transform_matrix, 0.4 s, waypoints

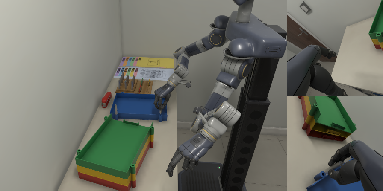R 399 54 101, 13 11 -99, 76 62 17, 5, tips 15 35 124, 24 54 125, 6 57 125, -10 43 56, -22 42 51. L 304 601 221, 14 10 -99, -81 -56 -17, 96, tips 15 12 123, 24 -103 125, 6 -106 125, -10 -40 66, -21 -39 59. Base. Camera 383 1202 868, 9 -85 -52, -99 -10 0
right matrix: -0.632 0.764 0.132 0.399 0.775 0.623 0.107 0.054 -0.001 0.170 -0.986 0.101; gripper: 0.005; thumb: 0.015 0.035 0.124; index: 0.024 0.054 0.125; middle: 0.006 0.057 0.125; ring: -0.010 0.043 0.056; little: -0.022 0.042 0.051
left matrix: 0.572 -0.808 0.141 0.304 -0.820 -0.563 0.097 0.601 0.001 -0.171 -0.985 0.221; gripper: 0.096; thumb: 0.015 0.012 0.123; index: 0.024 -0.103 0.125; middle: 0.006 -0.106 0.125; ring: -0.010 -0.040 0.066; little: -0.021 -0.039 0.059
base: 0.000 0.000 0.000

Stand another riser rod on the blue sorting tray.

right matrix: -0.632 0.762 0.140 0.400 0.774 0.626 0.092 0.053 -0.017 0.166 -0.986 0.097; gripper: 0.000; thumb: 0.016 0.045 0.122; index: 0.023 0.049 0.123; middle: 0.006 0.053 0.123; little: -0.021 0.041 0.051
left matrix: 0.573 -0.805 0.154 0.304 -0.820 -0.563 0.107 0.601 0.000 -0.187 -0.982 0.222; thumb: 0.015 0.012 0.124; index: 0.024 -0.106 0.124; middle: 0.006 -0.107 0.125; little: -0.021 -0.039 0.060
base: 0.001 0.000 0.000
